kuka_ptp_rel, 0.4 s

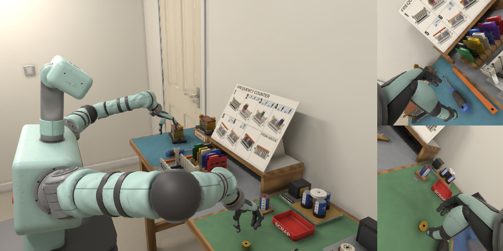R joints 106 81 -109 114 -137 54 -118, 544 -288 75, 0 -1 -100, 100 -6 0, 40, tips 13 13 105, 18 66 105, 3 66 105. L joints 47 82 -23 97 95 -81 49, 562 415 147, 0 0 -100, -100 0 0, 66, tips 13 0 104, 18 -78 105, 3 -79 106. Torso joints 212. Base. Camera 99 -882 658, 38 86 -33, 91 -41 -2

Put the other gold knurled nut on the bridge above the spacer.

R: PTP_REL {A1 -1.84, A2 -0.26, A3 -0.03, A4 -0.74, A5 -0.21, A6 -3.26, A7 -0.66}
R: GRIP(40.2)
L: PTP_REL {A1 -0.03, A2 0.07, A3 0.02, A4 0.12, A5 0.01, A6 -0.01, A7 0.09}
